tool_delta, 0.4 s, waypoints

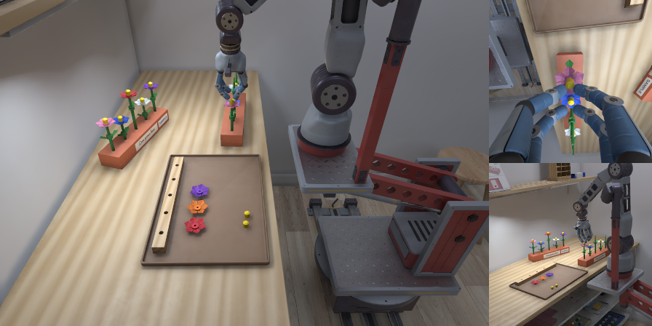R -37 472 1006, 1 98 18, -100 0 5, 9, tips 18 -13 146, 18 12 147, -18 11 147, -18 -12 146. Base. Camera 658, 1 60 80, 100 -1 0

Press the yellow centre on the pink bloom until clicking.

R501500505500500500491t500507500i500492500m500493500r500506500 B500500500
